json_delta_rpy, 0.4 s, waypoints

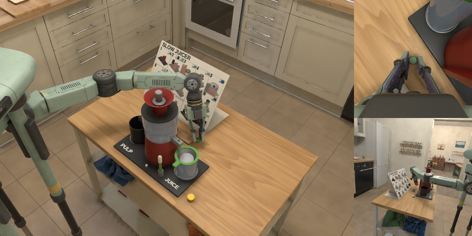R 450 -652 60, -37 -17 -91, -39 92 -1, 19. Base. Camera -506 -743 1100, 71 14 -70, 18 -98 -1

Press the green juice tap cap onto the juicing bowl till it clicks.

{"arm": {"position": {"x": -9.0, "y": 18.3, "z": 103.9}, "rotation": {"roll": -0.6, "pitch": -5.7, "yaw": -25.4}, "grip": 0.09}, "base": {"forward": 0.1, "left": 0.0, "turn_left": 0.0}}
